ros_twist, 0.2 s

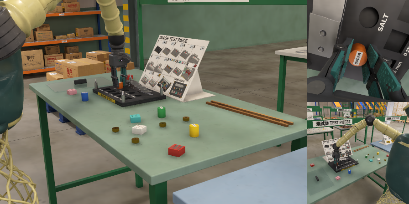R 772 210 48, 0 0 -100, -99 14 0, 29. Base. Camera -268 -1333 466, 61 75 -27, 77 -64 -3

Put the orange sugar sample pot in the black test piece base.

twist: {linear: {x: 0.000, y: 0.000, z: 0.000}, angular: {x: 0.00, y: 0.00, z: 0.00}}
gripper: {position: 0.044}
cmd_vel: {linear: {x: 0.000, y: 0.000}, angular: {z: 0.00}}
